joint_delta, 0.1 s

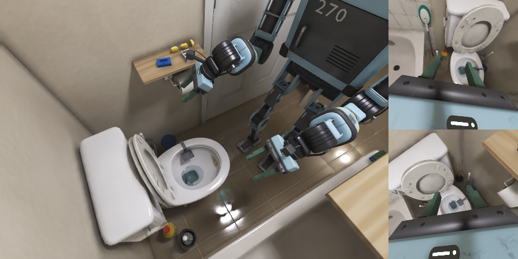R joints 27 -5 -10 103 150 90 36, 527 -252 944, 55 -39 -74, -58 -82 0, 62. L joints 16 -6 -7 102 12 -63 159, 521 112 881, 69 -33 -64, -43 -90 -1, 60. Torso joints 517. Base. Camera 806 150 1505, -31 -39 -87, -77 64 -1

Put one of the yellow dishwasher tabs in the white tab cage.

R495497509514489513508461 L501500500502499499500500
